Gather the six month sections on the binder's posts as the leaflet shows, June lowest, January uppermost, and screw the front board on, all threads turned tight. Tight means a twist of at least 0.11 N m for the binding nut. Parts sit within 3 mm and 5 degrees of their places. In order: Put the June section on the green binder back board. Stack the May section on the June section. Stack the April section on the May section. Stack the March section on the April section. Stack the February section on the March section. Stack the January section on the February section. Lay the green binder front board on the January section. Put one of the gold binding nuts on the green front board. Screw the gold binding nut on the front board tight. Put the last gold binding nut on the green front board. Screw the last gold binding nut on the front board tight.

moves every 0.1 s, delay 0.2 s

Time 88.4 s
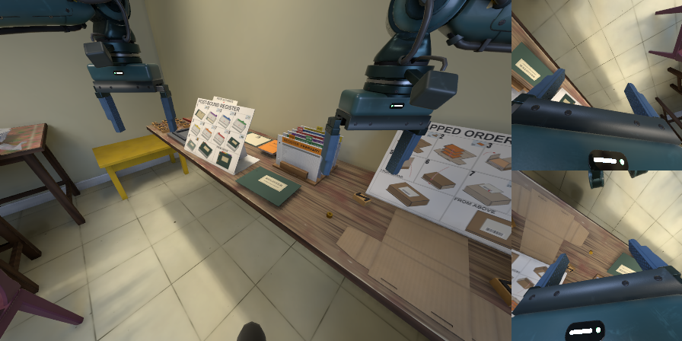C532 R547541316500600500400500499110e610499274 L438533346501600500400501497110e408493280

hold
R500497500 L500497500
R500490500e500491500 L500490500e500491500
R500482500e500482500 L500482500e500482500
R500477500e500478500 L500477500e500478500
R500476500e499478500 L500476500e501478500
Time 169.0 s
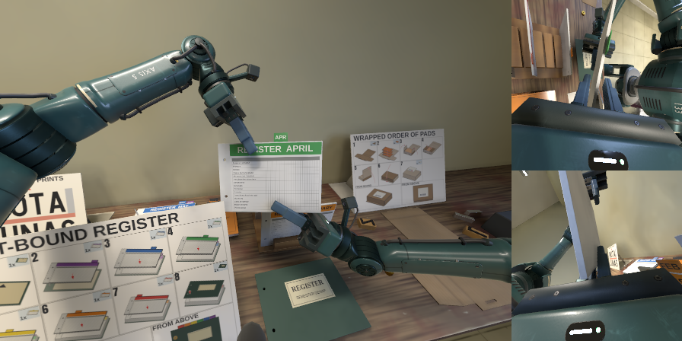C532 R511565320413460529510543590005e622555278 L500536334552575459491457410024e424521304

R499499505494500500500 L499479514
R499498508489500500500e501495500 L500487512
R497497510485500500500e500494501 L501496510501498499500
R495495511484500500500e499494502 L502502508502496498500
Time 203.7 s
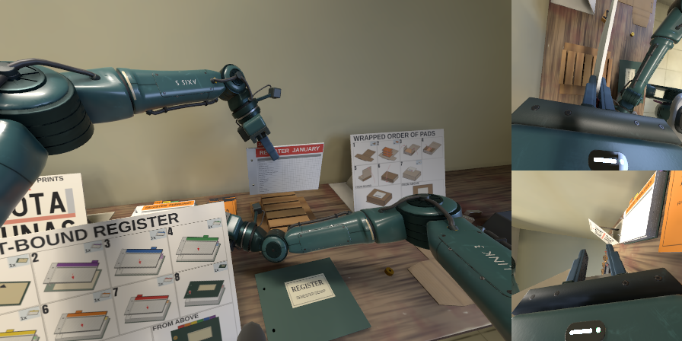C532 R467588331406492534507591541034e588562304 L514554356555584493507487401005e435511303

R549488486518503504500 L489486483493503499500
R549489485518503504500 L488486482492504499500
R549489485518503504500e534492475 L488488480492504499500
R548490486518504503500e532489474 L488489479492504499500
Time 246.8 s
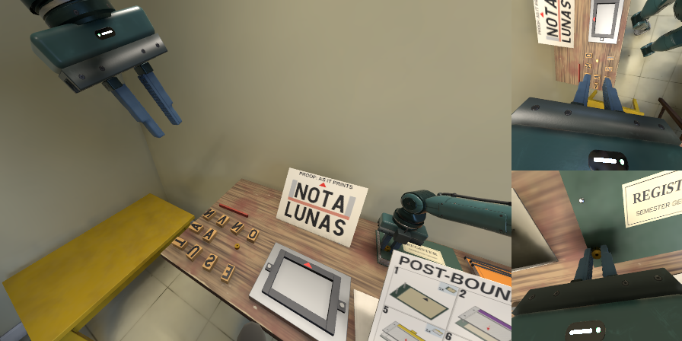C532 R617638340500600500581499441016e626547274 L467521316533593518446534423024e392498268

R500501500499554500500
R500501500499554500500e499498502
R500501500500554500500
R499501500500554500500
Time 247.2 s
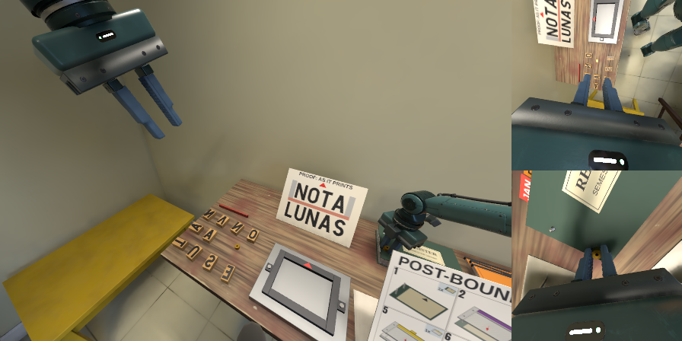C532 R617638340500600500503499400016e626546275 L467521316533593518446534423024e392498268

R499501500500554500500
R500501501499554500500e499499501
R500501501499554500500
R500501501500554500500e499496502
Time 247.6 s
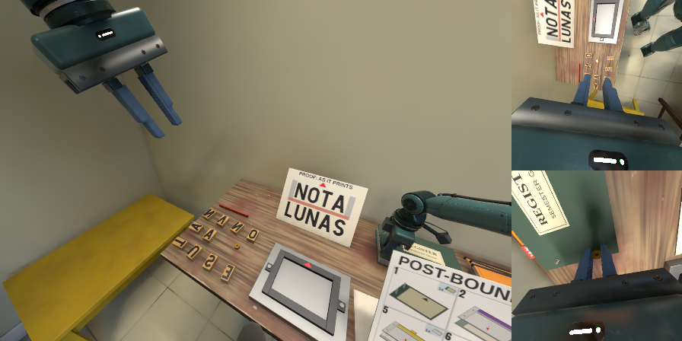C532 R617638340500600500438500422016e626546274 L467521316533593518446534423024e392498268

R500501501500554500500
R500501501500554500500
R500501501500554500500
R500501501500554500500e499498503
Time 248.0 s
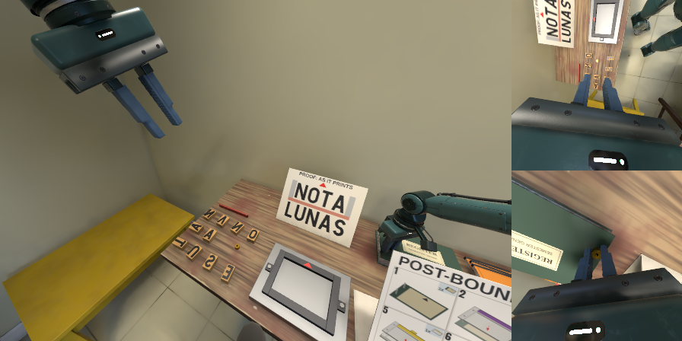C532 R617638340500600500400500501016e626545275 L467521316533593518446534423024e392498268

R501501501500554500500
R501501501500554500500
R501501501500555500500
R501501501500554500500
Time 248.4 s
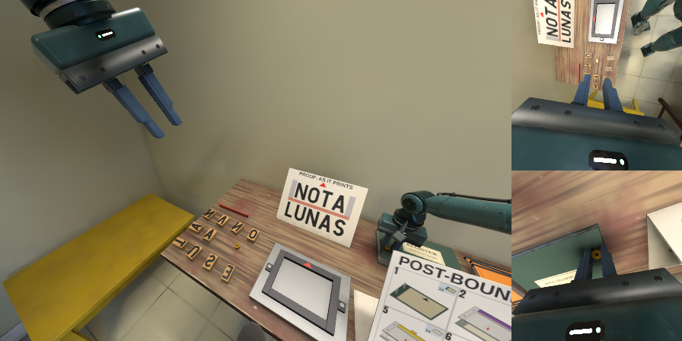C532 R617638340500600500432500573016e626545275 L467521316533593518446534423024e392498268

R501501500500554500500
R501501500499554500500
R501501500499554500500
R501501500500554500500
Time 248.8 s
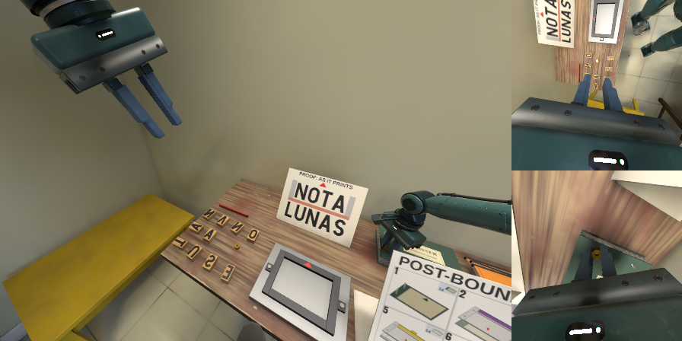C532 R616638340500600500506500600016e626545275 L467521316533593518446534423024e392498268

R501501500500554500500e500497500
R501501499499551500500
R501501499499532500500
hold
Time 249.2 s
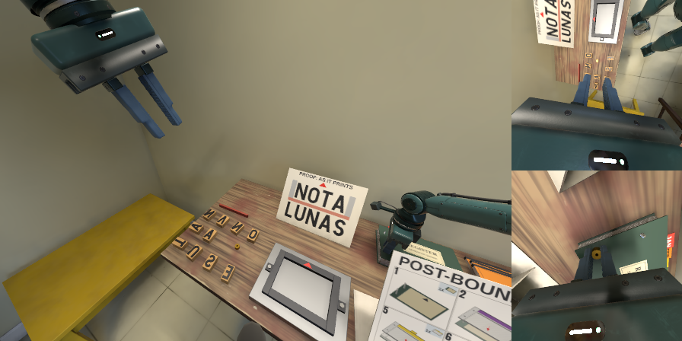C532 R616638340500600500569500572016e626545275 L467521316533593518446534423024e392498268

hold
hold
R501501499499500500510
R501501499499500500509
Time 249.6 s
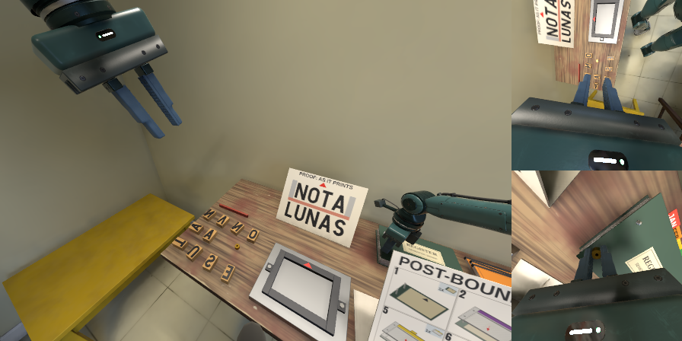C532 R617638340500600500582500558016e626545275 L467521316533593518446534423024e392498268

hold
hold
R499499500500495500500
R499499500501488500500
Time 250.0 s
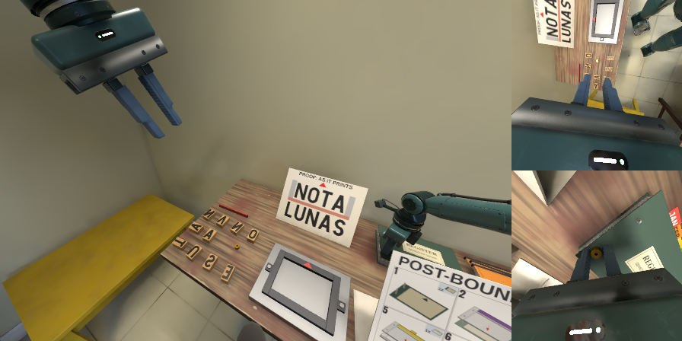C532 R617638340500600499582500558025e625545275 L467521316533593518446534423024e392498268

R500499500501475500500
R500499500500459500500e500499500
R500500500500448500500
R500500501500445500500
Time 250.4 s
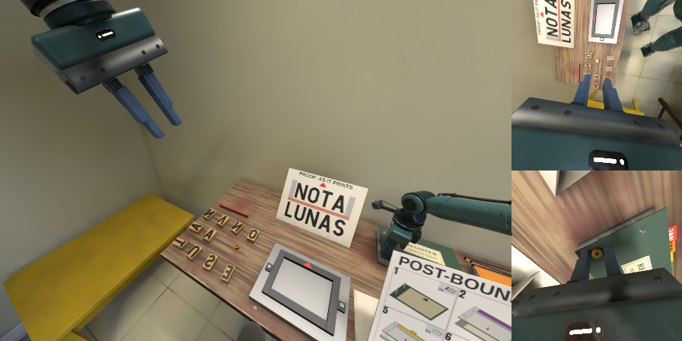C532 R617638340500600500555500584025e626545275 L467521316533593518446534423024e392498268

R501500500500445500500e500500500
R500500500501445500500
R499499500501445500500
R500500499500445500500
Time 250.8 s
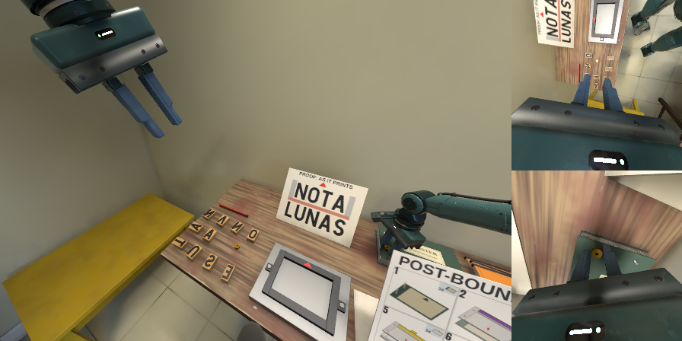C532 R616637340500600500476500597025e626545275 L467521316533593518446534423024e392498268

R500500500500445500500e500500500
R501500500500446500500
R500500501500446500500
R500500500500445500500e500501500
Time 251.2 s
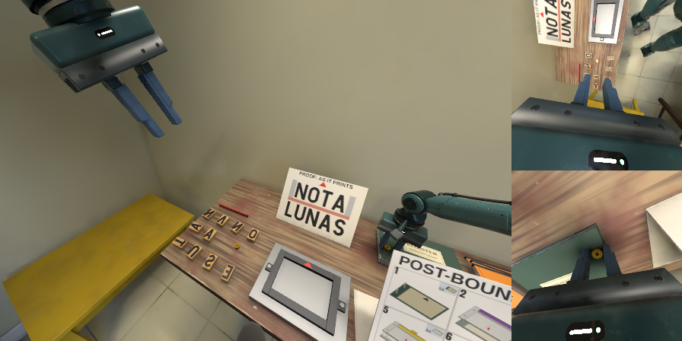C532 R617637340500600500418500557025e626546274 L467521316533593518446534423024e392498268

R500500500500445500500
R500500500501445500500e500500501
R500500500501445500500
R500500500500445500500
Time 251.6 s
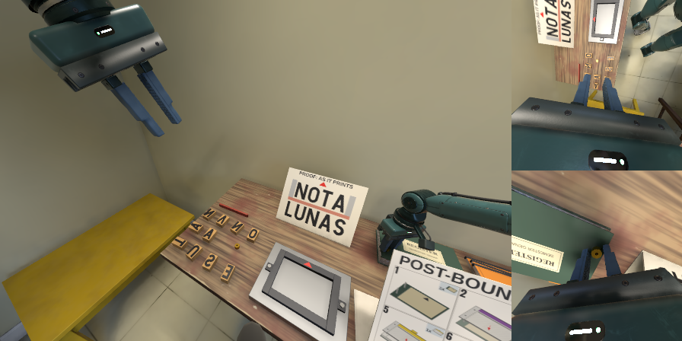C532 R617637340500600500405500469025e626546274 L467521316533593518445534423024e392498268

R500500500500445500500
R500500501500445500500e499499502
R500500499500445500500
R500500500501445500500
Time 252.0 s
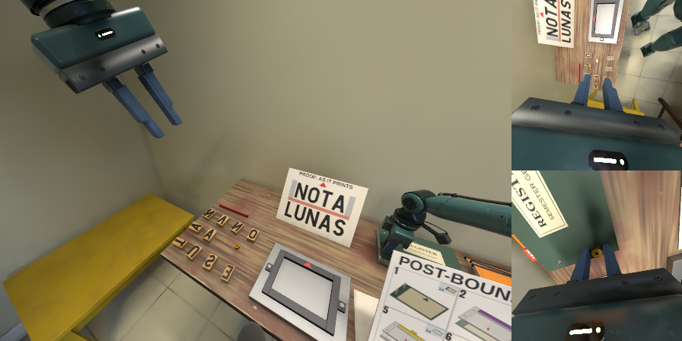C532 R617638340500600499458499409025e626547274 L467521316533593517446534423024e392498268

R501500500501445500500
R500500500500445500500e500500500
R500500500500445500500
R499500501501445500500
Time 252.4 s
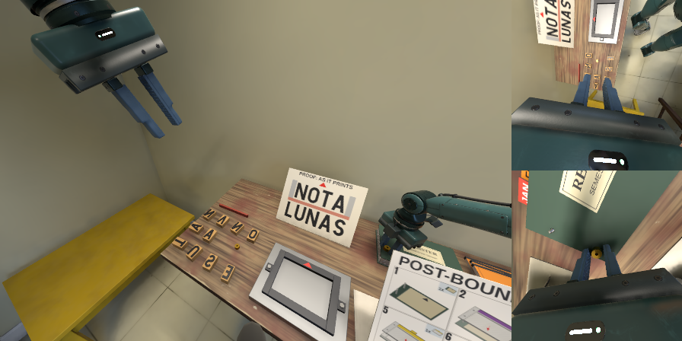C532 R617638340500600500529500404025e626548273 L467521316533593518446534423024e392498268

R500500500501445500500e500500501
R500500500500446500500
R500500500500458500500
R500500500500479500500
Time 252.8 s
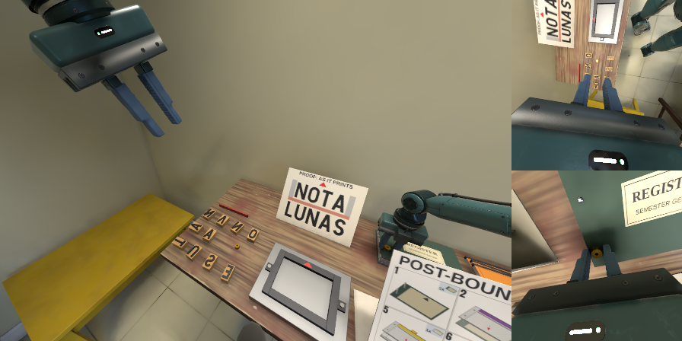C532 R617637340500600500590500456025e626548273 L467521316533593518445534423024e392498268

hold
R500500500
R500500500500500500475
hold
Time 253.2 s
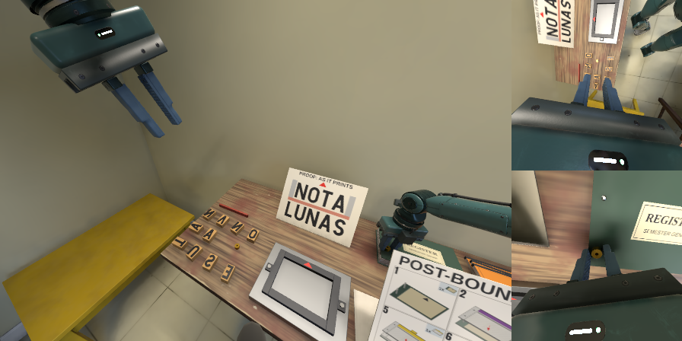C532 R616637340500600500599500483025e626548273 L467521316533593518446534423024e392498268

hold
hold
R500500500500505500500
R500501500500513500500
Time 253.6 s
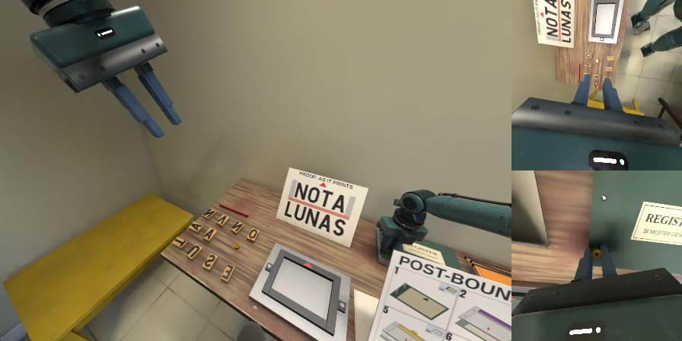C532 R616637340500600499599500484016e626548273 L467521316533593518446534423024e392498268

R500501500500526500500e499497502
R500501500500541500500
R500501500500551500500
R500501500500555500500
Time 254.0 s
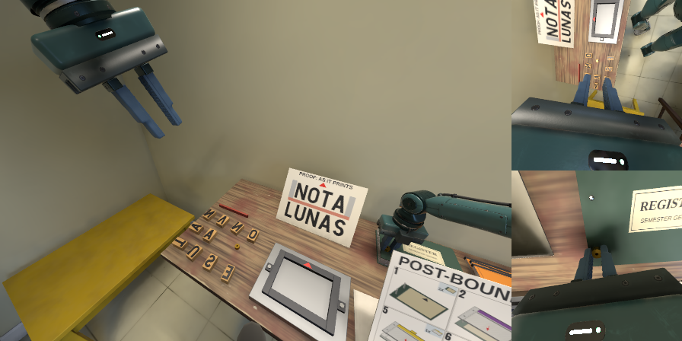C532 R617638340500600500585500448016e626548274 L467521316533593518446534423024e392498268

R500501500499555500500e500500500
R500501500499555500500
R500501500499555500500e499496501
R500501500500555500500
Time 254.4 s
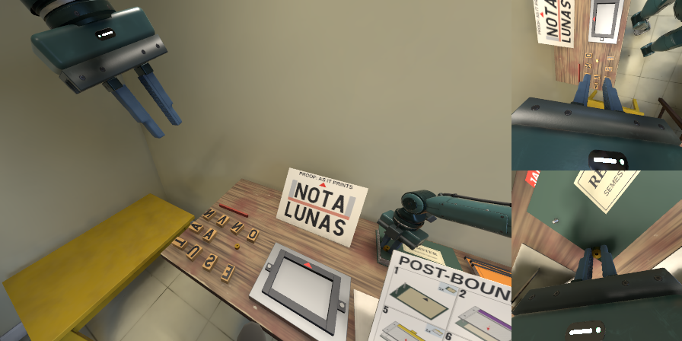C532 R617637340500600500530500405016e626547274 L467521316533593518446534423024e392498268

R500501500500555500500
R500501500499556500500
R500501500499556500500e499498502
R500501500500555500500
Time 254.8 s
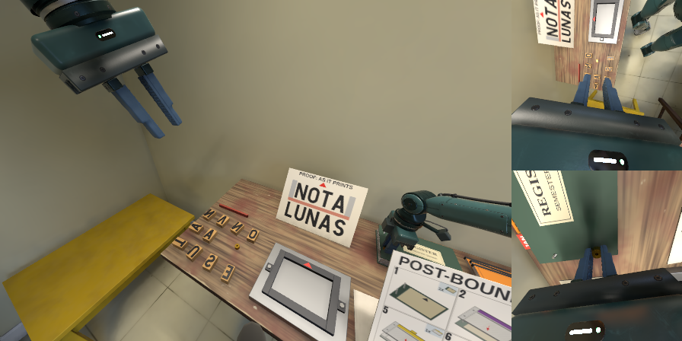C532 R617638340500600500441500419016e626547274 L467521316533593518446534423024e392498268

R500501500500555500500
R500501500499555500500
R500501500499555500500e499497501
R500501500500555500500
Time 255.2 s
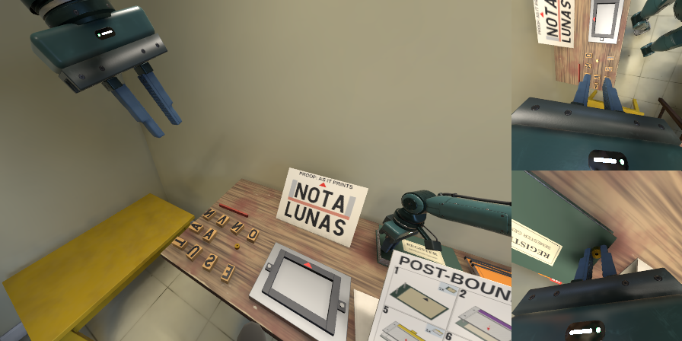C532 R617638340500600500401500489016e626547274 L467521316533593518446534423024e392498268

R500501500500555500500
R500501500500556500500e500498500
R500501500500556500500
R500501500499555501500
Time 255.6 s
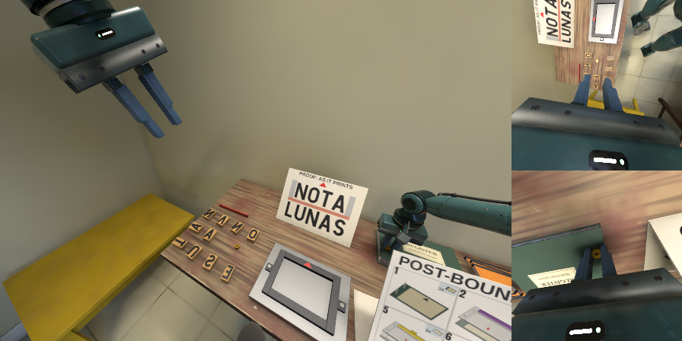C532 R616638340500600500418500557016e626546274 L467521316533593518446534423024e392498268

R500501500499555501500e499498502
R500501500499555500500
R500501500499555499500
R500501500499555500500
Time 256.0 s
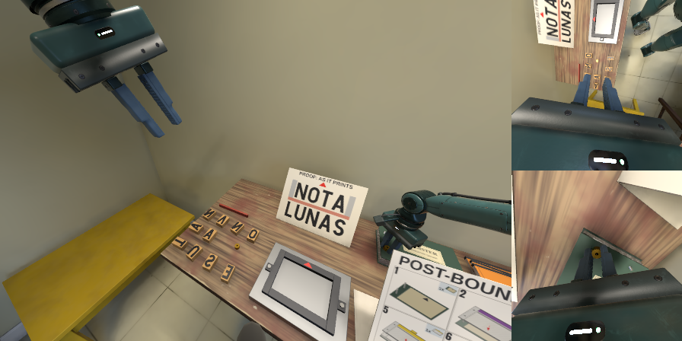C532 R616638340500600500487500599016e626546275 L467521316533593518446534423024e392498268

R500501500500555500500e500497500
R500501500500556500500
R500501500499543500500
R500501499499521500500
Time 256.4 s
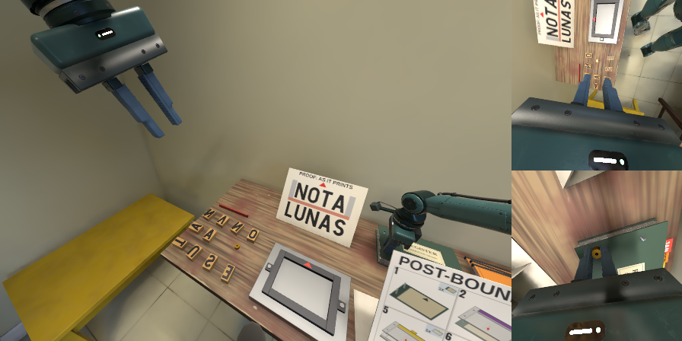C532 R617638340500600500564500577016e626545275 L467521316533593518446534423024e392498268

hold
hold
hold
R500501500500499500510
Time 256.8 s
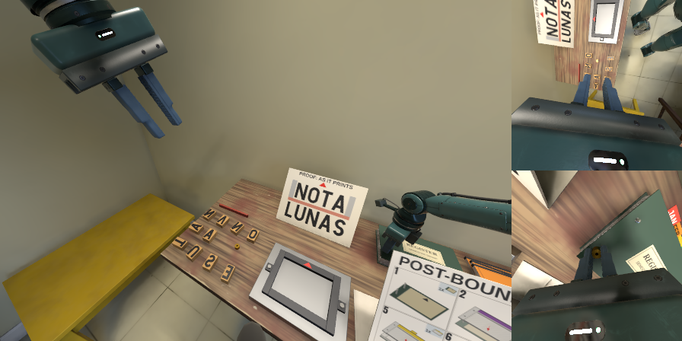C532 R617638340500600500584500555016e626545275 L467521316533593517446534423024e392498268

R500501500500500500509
R500500500500500500500
hold
R500499500500495500500
R500500500500488500500
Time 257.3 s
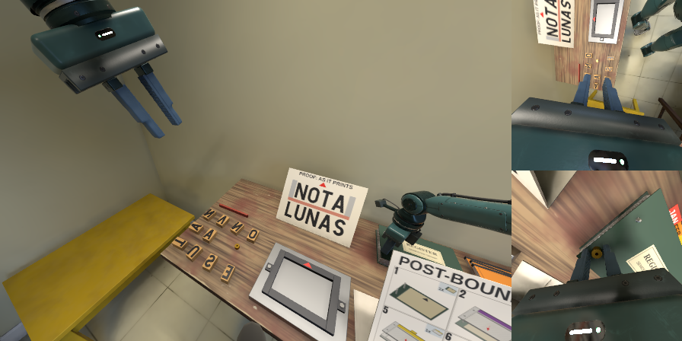C532 R616638340500600500583500555025e625545275 L467521316533593518446534423024e392498268

R500500500500475500500
R500500501500459500500e499499502
R501500500500448500500
R500500500501445500500
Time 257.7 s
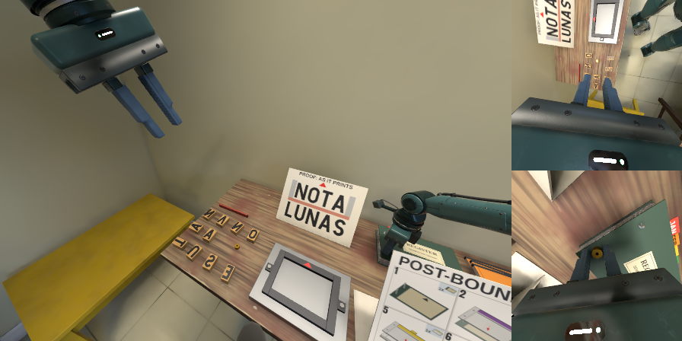C532 R616638340500600500565500576025e625545275 L467521316533593518446534423024e392498268

R500500500501445500500
R500500500500445500500e500499499
R500500500500445500500
R500500500500445500500
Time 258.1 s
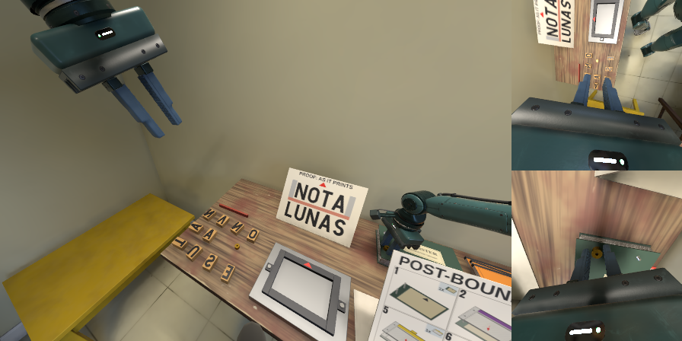C532 R616638340500600500499500600025e626546274 L467521316533593518446534423024e392498268

R500500500500446500500e500500500
R500500500500446500500
R500500500500445500500
R501500500500445500500e500501500
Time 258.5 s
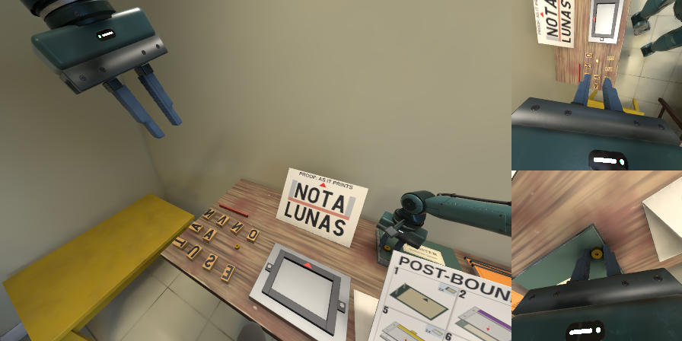C532 R616638340500600500420500560025e626546275 L467521316533593517446534423024e392498268

R500500500501445501500
R500500500501445501500
R500500500500445500500e500500499
R500500501500445499500
